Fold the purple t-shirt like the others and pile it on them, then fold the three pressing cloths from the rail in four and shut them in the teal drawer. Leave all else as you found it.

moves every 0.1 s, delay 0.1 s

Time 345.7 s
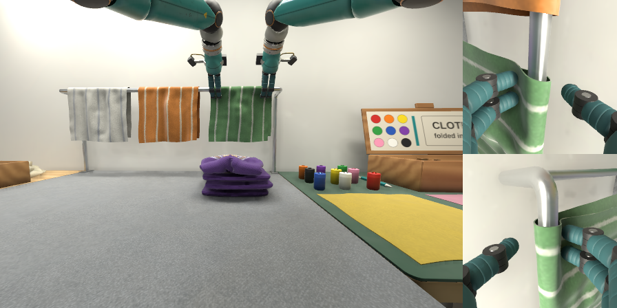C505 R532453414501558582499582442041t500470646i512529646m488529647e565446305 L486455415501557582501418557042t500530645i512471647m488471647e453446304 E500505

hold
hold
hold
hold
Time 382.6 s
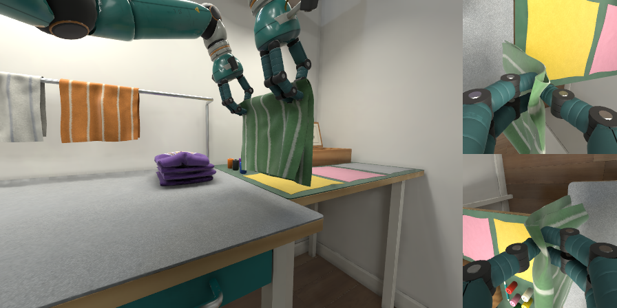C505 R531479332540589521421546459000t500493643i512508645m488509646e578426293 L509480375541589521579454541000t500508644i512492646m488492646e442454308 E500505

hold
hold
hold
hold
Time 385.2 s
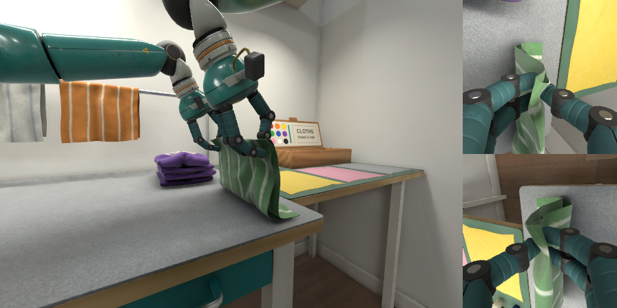C505 R510507321545586523423551460000t500493643i512508645m488509646e556437301 L488508364545586523576449540000t500508644i512492646m488492646e408475302 E500505

R482518490501500498500 L482519491501500498500
R483519491501500498500 L483518491501501498500
R483519492501500498500 L483519491501501498500
R483518492502500498500 L484519492501500498500
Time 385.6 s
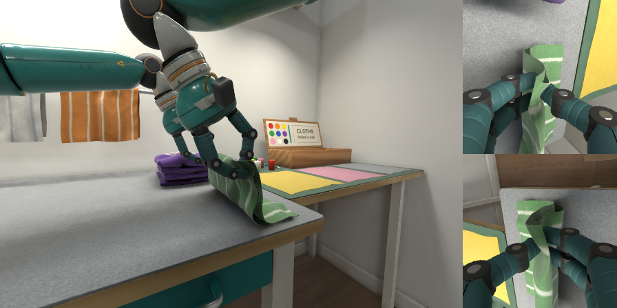C505 R502515317548584524425554461000t500493643i512508645m488509646e546442302 L481516360548584525575446538000t500508644i512492646m488492646e398480296 E500505

R485517492e477507498 L485517493501500498500
R486516492501500499500e481507498 L485516493500500498500
R487515493501500499500 L486515493500500498500
R487515494501500498500 L487515493501500498500
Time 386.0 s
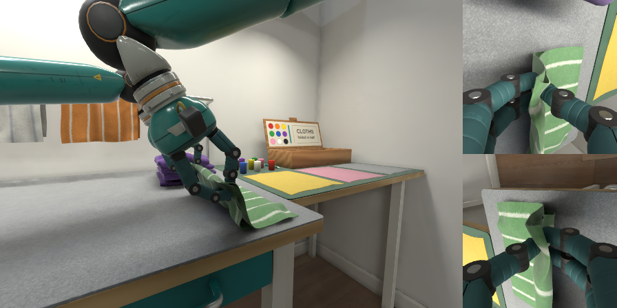C505 R496522314550583526426556462000t500493644i512508645m488509646e537446302 L474523356550583525573444538000t500508644i512492646m488492646e391483291 E500505

R488513494 L488513494
R488512494501500498500 L488513494501500498500
R489511494 L488511495501500498500
R489511494501500498500 L489511494501500498500
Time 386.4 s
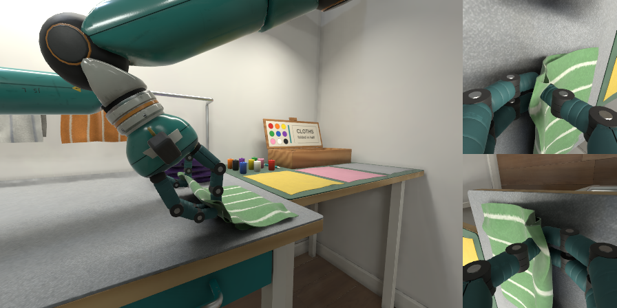C505 R491528311552581527428559463000t500493644i512508645m488509646e529450301 L469529354552581527572441537000t500508644i512492646m488492646e386486286 E500505

R490509495 L490509495
R494506497 L494506497
R498502499
hold
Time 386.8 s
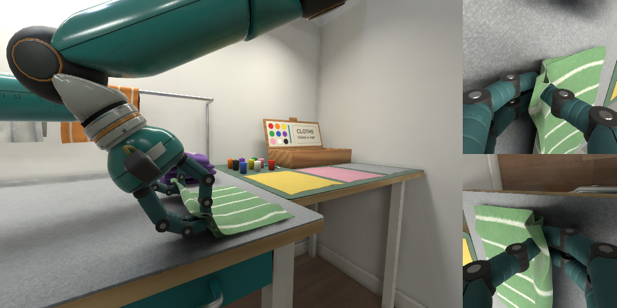C505 R488530310553580527429560464000t500493644i512508645m488509646e525453300 L466531352553580528571440537000t500508644i512492646m488492646e383486283 E500505

hold
R499499500 L499500500500500499500
Rt500504497i500497498m500496497 L499499500t500495496i500504497m500505497
R499498499t500490501i500509501m500508500 L498499499t500509500i500492500m500492500
R499498499t500481502i500517501m500516501 L498498499t500518501i500483500m500483500
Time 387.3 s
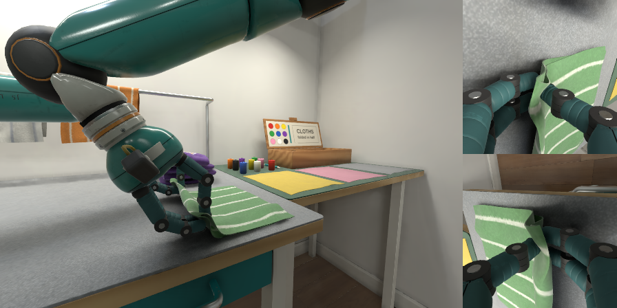C505 R488530310553580527429560463000t500493643i512508645m488509645e525453300 L466531352554580528571440537000t500508644i512491646m488492646e383486283 E500505

R498498499t500479503i500518502m500518502 L498498499t500520502i500482501m500481501
R498498499t500487501i500512501m500512501 L499498499t500513502i500487501m500487501
R498498499m500505500 L498498499
R498498499t500499500 L498498499t500501500i500498500m500499500
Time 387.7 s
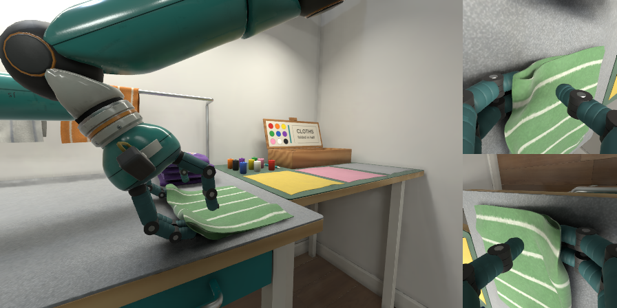C505 R487529309553580527429560463035t500473645i512525647m488526647e525452299 L465530352554580527571440537035t500527645i512475646m488474647e382486282 E500505

R498498499 L498498499
R498498499 L498498499
R498498499 L498498499
hold
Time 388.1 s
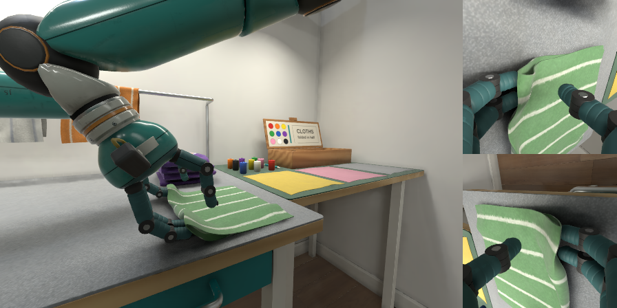C505 R486528309553580527429560463036t500473646i512526647m488526647e524452299 L464529351554580527571440537036t500527645i512474646m488474647e381485282 E500505

R499499500
hold
hold
hold
R490498495t500497500i500503500m500503500 L490498495500500501500t500503500i500497500m500497500
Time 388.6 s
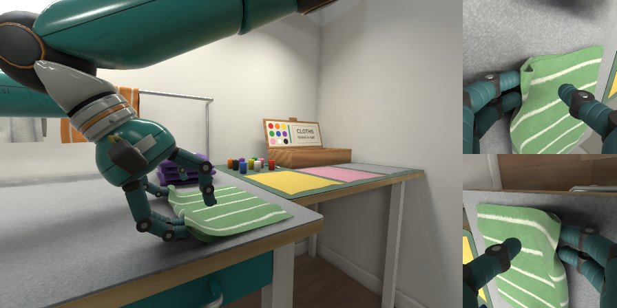C505 R486528309553580527429560464036t500473646i512526647m488526647e524452299 L464529351554580527571440537036t500527645i512474646m488474647e381485281 E500505

R481496490500500501500 L480495489500500502500
R477490487499500502500e485495490 L477490488499500503500
R481484489498500504500 L481484489497500504500i500499500
R486474493496499507500 L486473492496499506500
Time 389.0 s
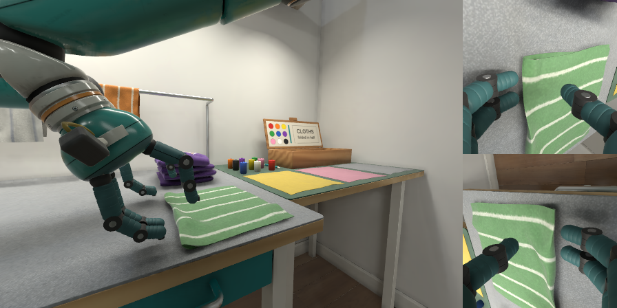C505 R477524304550582526427557463041t500470646i512529647m488529647e519450295 L456525347550582526573443538041t500530645i512471646m488471647e377480276 E500505

R492465497495497508500 L491465496495498508500
R504462505496494507500 L498462501496495507500
R516462512497491505500e533475506 L504462505496491506500e513480515
R524463518497490504500e540477507 L507464508497490505500
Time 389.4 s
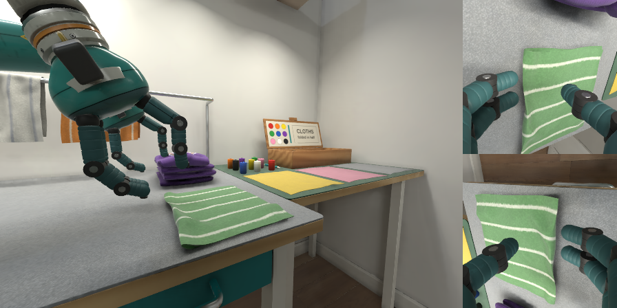C505 R478508306540588525425547453042t500470646i512529647m488529647e529441297 L454509347540589525575453547041t500530645i512471646m488471647e380472280 E500505

R526464521497490504500e543480506 L509463509497490504500
R523467520497490504500e538485504 L509466508496490504500
R520467518497491504500e534486501 L508467508497490504500
R517470515497492503500e528488499 L507471506498491503500
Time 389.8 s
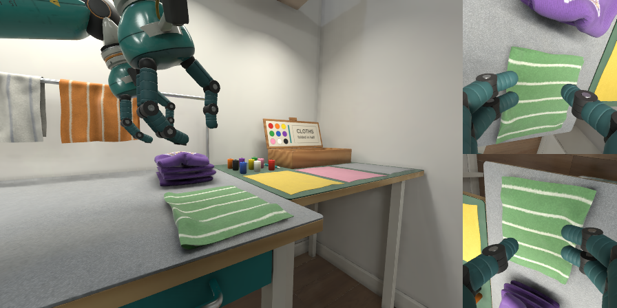C505 R488493314530592526430539440042t500470646i512529647m488529647e546434299 L457494351530592526569460560041t500530645i512471646m488471647e388465288 E500505

R515473514497492502500 L506473505498492503500
R513476512497493502500 L505476504497494503500
R512480511498494502500 L505479504498495502500
R507488507 L503488502499496501500
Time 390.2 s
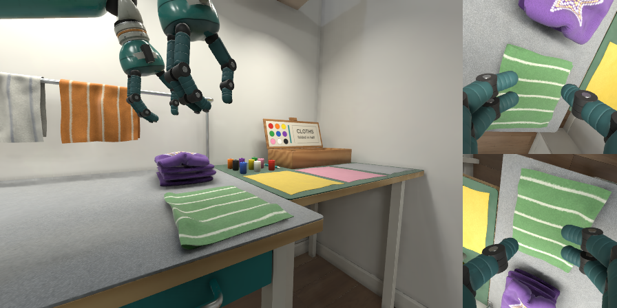C505 R494482320523594525436534432042t500470646i512529647m488529647e555431298 L459484353524594525564465568041t500530645i512471646m488471647e394459292 E500505

L501496501
hold
L500500500
R501499501 L501499501
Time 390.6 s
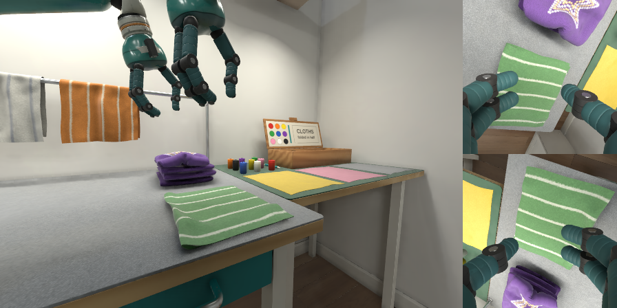C505 R494481321523594525436534431042t500470646i512529647m488529647e555430298 L460483353523594525563466569041t500530645i512471646m488471647e395458293 E500505

R506493509502497498500 L502493505502497498500
R511486519504493497500 L504487510504494497500
R513483524505492496500 L505482513506492496500
R514481526506491495500 L506481514506491495500
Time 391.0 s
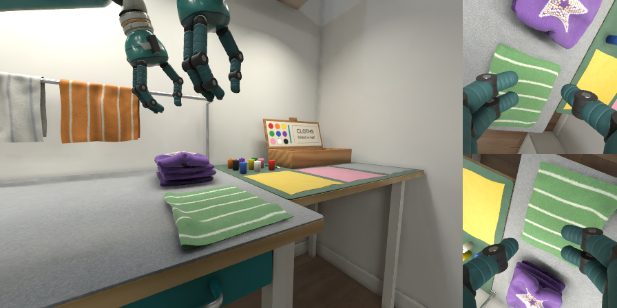C505 R498476327525592532443540428042t500470646i512529647m488529647e558429297 L461478357525592532557460572041t500530645i512471646m488471647e397457294 E500505

R516479529507490495500e511492495 L506479515507490495500
R518477533508489495500e513491494 L507476517508489495500
R519475536509488495500e515493495 L510474518509487495500
R519473538510487495500e516494495 L511473519510487495500
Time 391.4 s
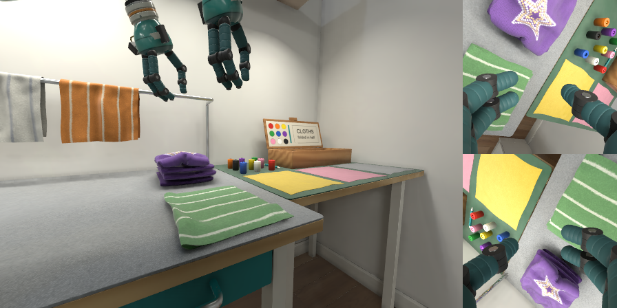C505 R506466342525585546459552425042t500470646i512529647m488529647e563426295 L464467364525585546540448575041t500530645i512471646m488471647e400453295 E500505

R520472540510486495500 L511473520510487495500
R520472541511486496500 L512472520511486495500
R520472541511486497500 L513471520511486496500
R519473540511486497500 L514472519511486497500
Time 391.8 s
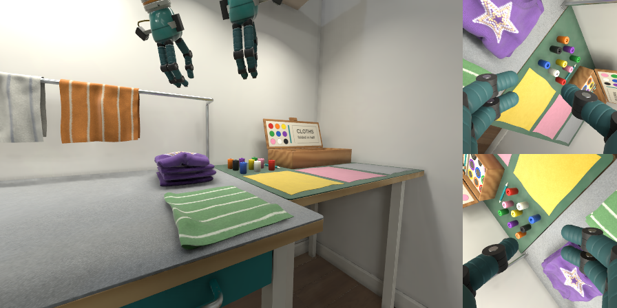C505 R514454360519576563478566428042t500470646i512529647m488529647e571425294 L469455373519575563522434572041t500530645i512471646m488471647e407449298 E500505

R517474538511487497500 L513474518510487498500
R515476535510488498500e514501497 L512477517510488498500
R513479532509489499500e513501497 L511479515509490499500
R512480529509490499500 L510480513508491500500
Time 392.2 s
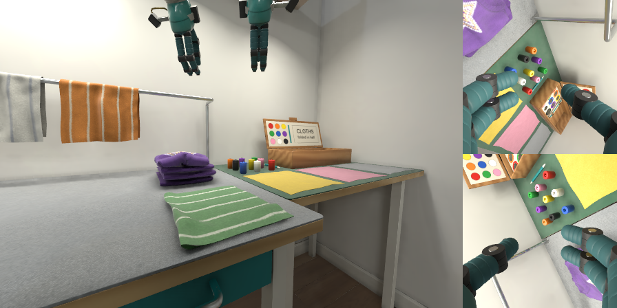C505 R521443376508565575493576435042t500470646i512529647m488529647e577426293 L475444381509565576507424565041t500530645i512471646m488471647e417443300 E500505

R510482526508491500500 L510481512508491499500
R510485524507493500500 L510485511507492499500
R506491515504496500500 L506491506504495500500
R502497505502498500500 L502497502
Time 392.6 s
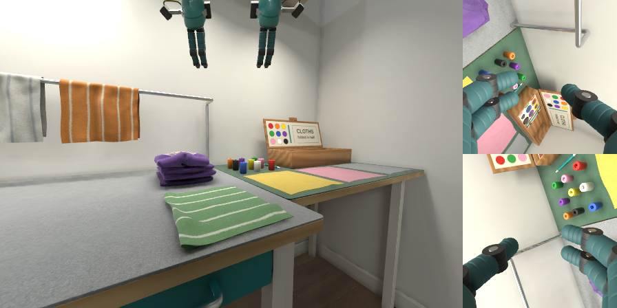C505 R525437386501558581499581442042t500470646i512529647m488529647e579428293 L478438386500558582500418558041t500530645i512471646m488471647e424440301 E500505

hold
hold
R500500500 B501500501
B503502508
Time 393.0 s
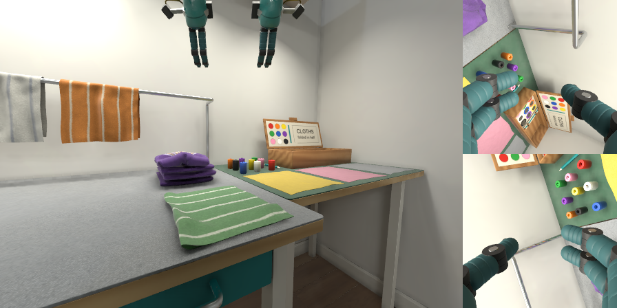C505 R525436386500557582500582443042t500470646i512529647m488529647e580428293 L478438386500558582500418558041t500530645i512471646m488471647e425440301 E500505

B507506522
B512511537
B516516551
B519519561
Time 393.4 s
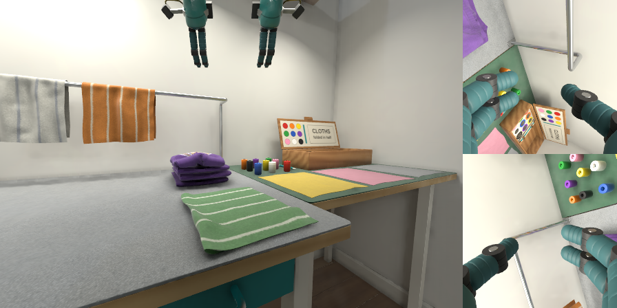C505 R525436386500557582500582443042t500470646i512529647m488529647e579428293 L478438386500558582500418558041t500530645i512471646m488471647e424440301 E500505

B521521568
L499500500 B522522570
B522522570
B521520566
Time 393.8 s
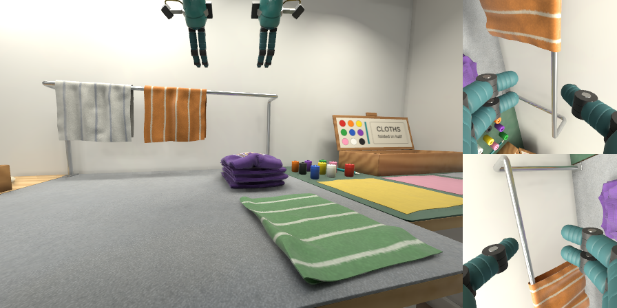C505 R525436386500557582500582443042t500470646i512529647m488529647e579428293 L478438386500558582500418558041t500530645i512471646m488471647e424440301 E500505

B518517558
B514514547
B510510533
B505505518
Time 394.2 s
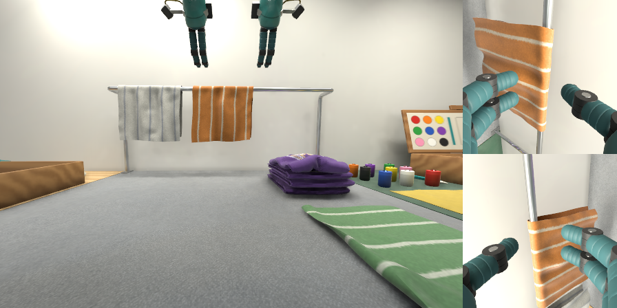C505 R525436386501557582500582443042t500470646i512529647m488529647e580428293 L478438386500558582500418558041t500530645i512471646m488471647e425440301 E500505

hold
hold
hold
hold
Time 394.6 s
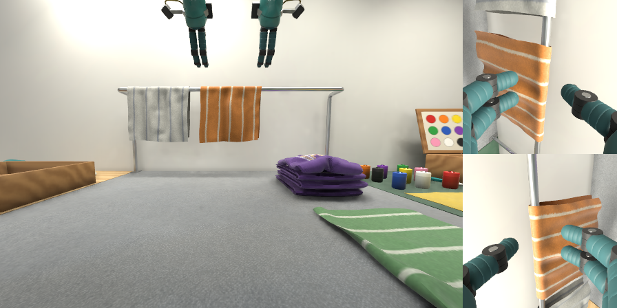C505 R525436386500557582500582443042t500470646i512529647m488529647e579428293 L478438386500558582500418558041t500530645i512471646m488471647e424440301 E500505

hold
R499505509 L500505509
R498509519 L500510518
R497514527 L498515526
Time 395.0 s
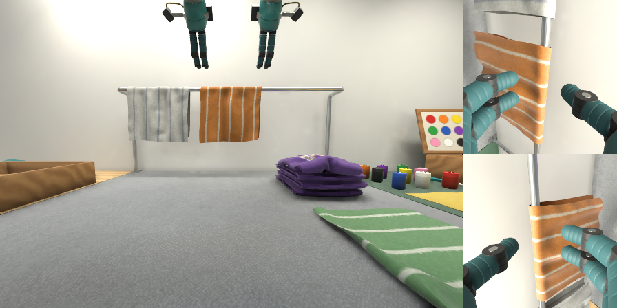C505 R524438389500557582500582443042t500470646i512529647m488529647e577429295 L478440390500558582500418558041t500530645i512471646m488471647e426441302 E500505

R496516531 L497517530
R496516531500499500500 L498517531
R496515530 L499516530501499500500
R497513527 L499514526
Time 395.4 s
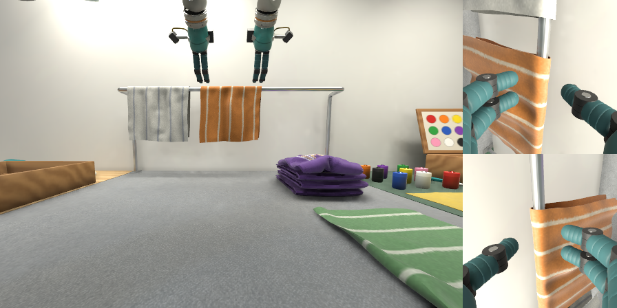C505 R523444401500558582500582442042t500470646i512529647m488529647e571434299 L477446401500558581500419558041t500530645i512471646m488471647e431444304 E500505

R497511522 L498512521
R498506512 L498506512
hold
R500499500501500500500
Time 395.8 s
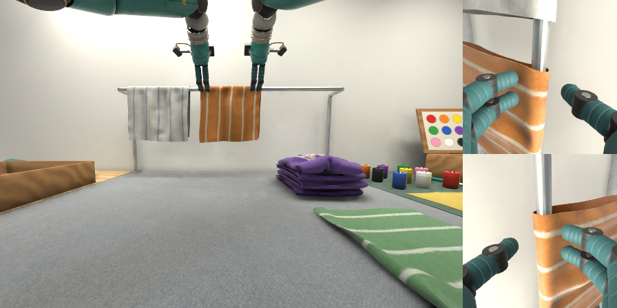C505 R522448409500558582500582442042t500470646i512529647m488529647e562438302 L476450408499558582500418558041t500530645i512471646m488471647e437446305 E500505

hold
L500501500
hold
R500501501 L500501501
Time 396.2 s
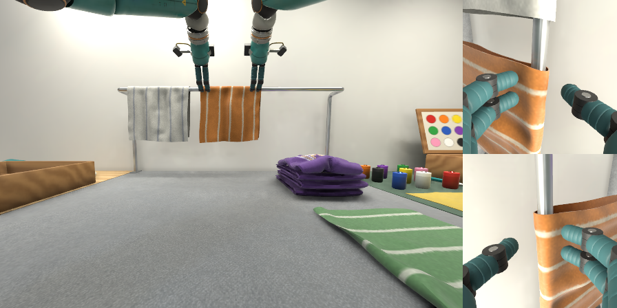C505 R522448409500557582500582443042t500470646i512529647m488529647e562438302 L477450408499557582500418557041t500530645i512471646m488471647e437446305 E500505

R500502503 L500502504
R500504506 L500504506
R500506508 L500505508
R499507509 L500506508
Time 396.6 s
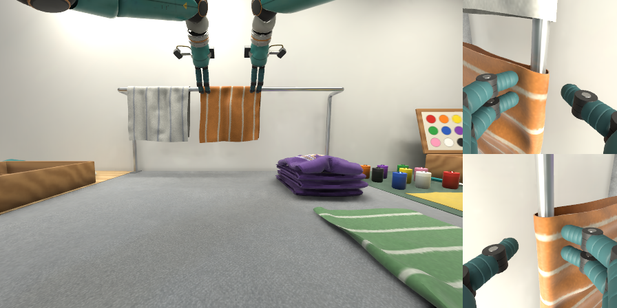C505 R522450411500557582500582443042t500470646i512529647m488529647e559440303 L477452411499557582500418557041t500530645i512471646m488471647e439447305 E500505

R500506509 L500506508
R500505508 L500505508
R500504507 L500504507
R499503504 L500503504
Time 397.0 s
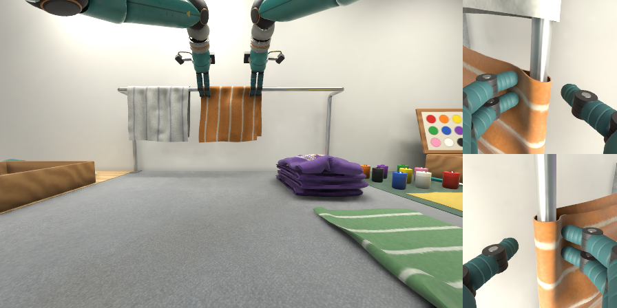C505 R522452415499557582500582443042t500470646i512529647m488529647e554442303 L476454414499557582500418557041t500530645i512471646m488471647e443448306 E500505

R500501502
hold
hold
hold
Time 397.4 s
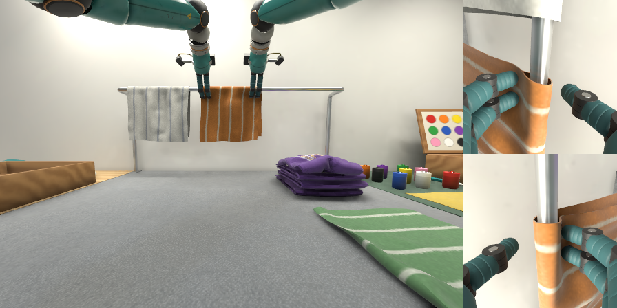C505 R522452415500557582500582443042t500470646i512529647m488529647e554442303 L476455414499557582500418557041t500530645i512471646m488471647e443448306 E500505

hold
L501500500
hold
hold
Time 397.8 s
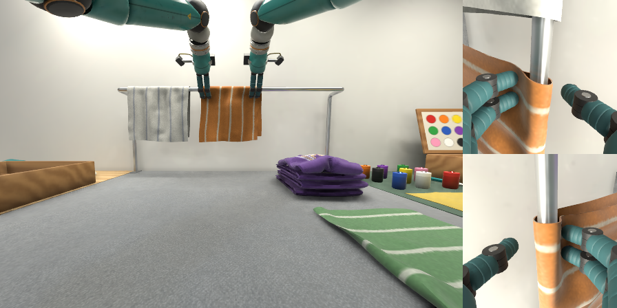C505 R522452415500557582500582443042t500470646i512529647m488529647e554442303 L477455414499557582500418557041t500530645i512471646m488471647e443448306 E500505

hold
hold
hold
hold
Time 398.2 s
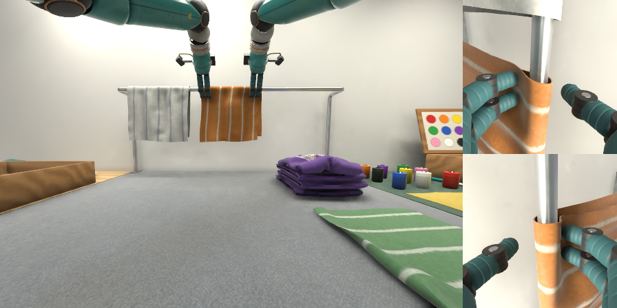C505 R522452415500557582500582443042t500470646i512529647m488529647e554442303 L477455414499557582500418557041t500530645i512471646m488471647e443448306 E500505

Rt500505500i500494500m500495500 L500500499t500495500i500505500m500505500
R501501499 L500501499
Rt500505500m500495500 Lm500505500
R500502499t500505500i500494500m500495500 L500501499t500495500i500505500m500505500
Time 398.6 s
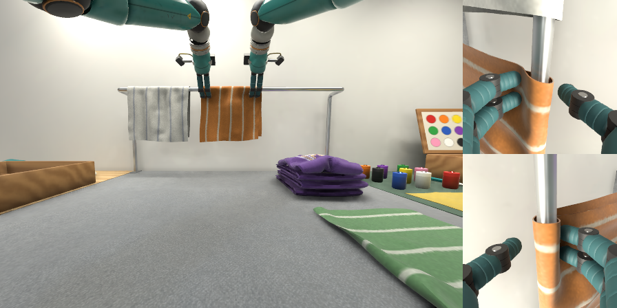C505 R522453415500557582500582443033t500475646i512524647m488525647e555442303 L477455414499557582500418557033t500525645i512475646m488475647e442448306 E500505

R500502499t500505500i500494500m500495500 L500501499t500495500i500505500m500505500
Rt500505500i500494500m500495500 L500502499m500505500
R500501499t500505500i500494500m500495500 Lt500495500i500505500m500505500
R500501499t500505500i500494500m500495500 Lt500496500i500505500m500505500
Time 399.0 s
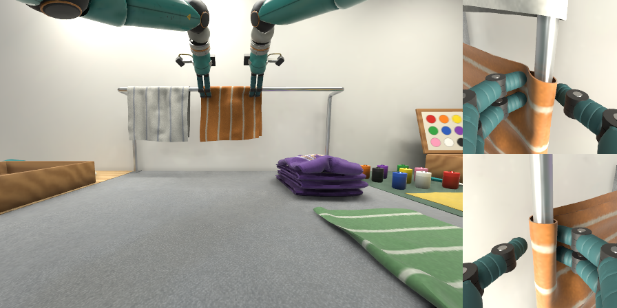C505 R522453414500557582500582443021t500480646i512518647m488519647e556442304 L477455414499557582500418557022t500520645i512480646m488481647e441449306 E500505

Rt500505500i500494500m500495500 Lt500496500m500505500
R500501500t500505500i500494500m500495500 Lt500496500i500505500m500505500
Rt500505500i500494499m500495500 Lt500495500i500505500m500505500
Rt500505500i500493499m500495500 Lt500495500i500505500m500505500
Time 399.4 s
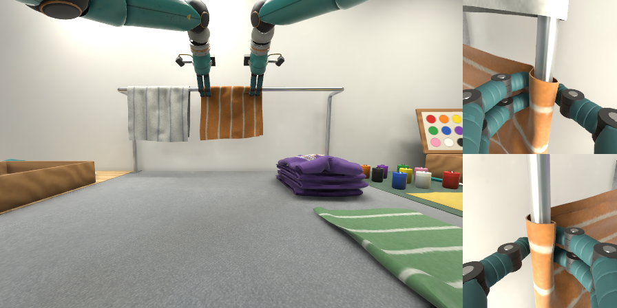C505 R522454414500557582500582443010t500486646i512512647m488514647e556442304 L477455414499557582500418557014t500517646i512485647m488486647e441448306 E500505

Rt500505500i500494499m500495500 L500501499t500494500i500505500m500505500
Rt500505500i500494500m500495500 Lt500493499i500505500m500505500
Rt500506500i500493499m500494500 Lt500498499i500505500m500506500
Rt500507499i500492499m500494499 Li500505500m500506500
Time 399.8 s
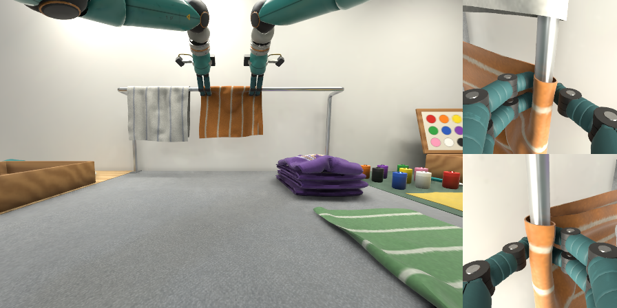C505 R522454414500557582500582443004t500489647i512510648m488510648e556442304 L477455414499557582500418557009t500516647i512490647m488490647e441449306 E500505

Rt500502499i500496498m500493499 Li500506499m500507499
Rm500492499 L500500500i500507500m500508499
Rt500507497i500493497m500495498 Lm500508499
Rt500511496i500491497m500493497 Li500507499
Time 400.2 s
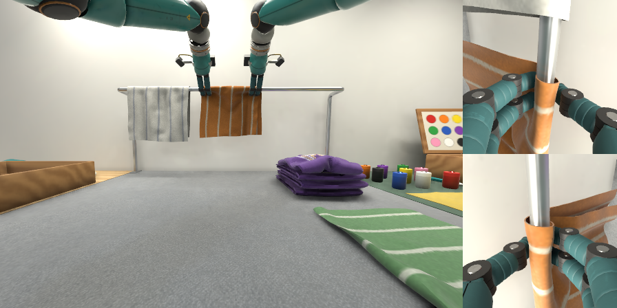C505 R522454414500557582500582443002t500489647i512509648m488508648e556442304 L477456414499558582500418558007t500518647i512493648m488494649e441449306 E500505

Rt500514495i500489496m500491495 Lt500494498i500505498m500506497
Lt500490497i500507497m500508496
Rt500512495 Lt500486495i500510495m500511494
Lm500511495
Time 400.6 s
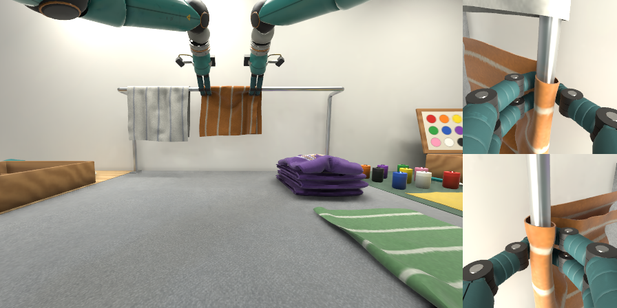C505 R522454415500557582500582443001t500491647i512509648m488509648e556442304 L477456414499557582500418557005t500517646i512494648m488494648e441449306 E500505

hold
hold
hold
hold
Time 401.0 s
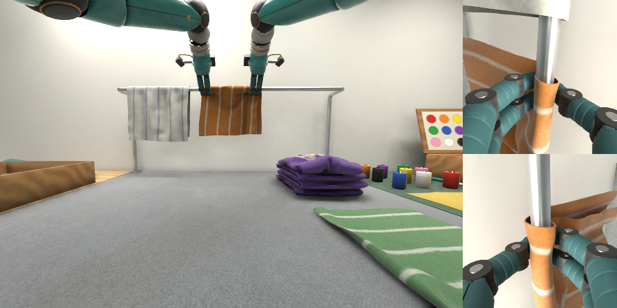C505 R522454415500557582500582443001t500491647i512509648m488509648e556442303 L477456414499557582500418557005t500516646i512494648m488494648e441449306 E500505

hold
hold
hold
hold
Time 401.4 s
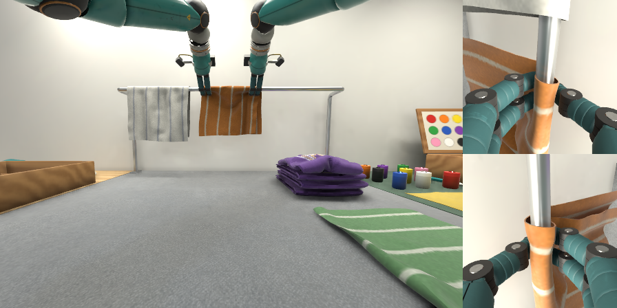C505 R522454415500557582500582443001t500491647i512509648m488509648e556442303 L477456414499557582500418557005t500516646i512494648m488494648e441449306 E500505

hold
hold
hold
hold
